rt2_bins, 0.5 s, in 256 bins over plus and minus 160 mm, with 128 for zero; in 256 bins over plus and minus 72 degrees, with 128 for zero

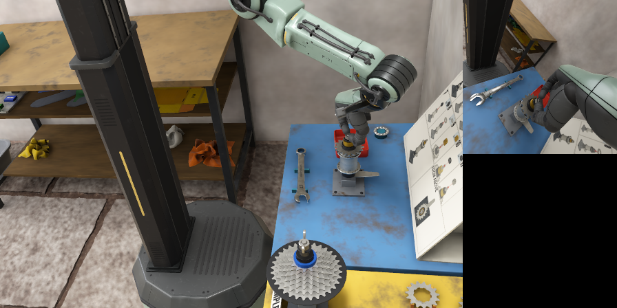R 546 -256 966, -1 4 -100, -37 93 4, 4, tips 23 39 129, 24 69 131, 8 54 76, -13 52 67. Base. Camera 491 -1179 1679, -20 76 -62, 98 14 -14

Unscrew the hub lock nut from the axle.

0 128 128 129 128 128 111 243 126 110 137 124 146 138 128 128 128 128 128 128 128 128 128
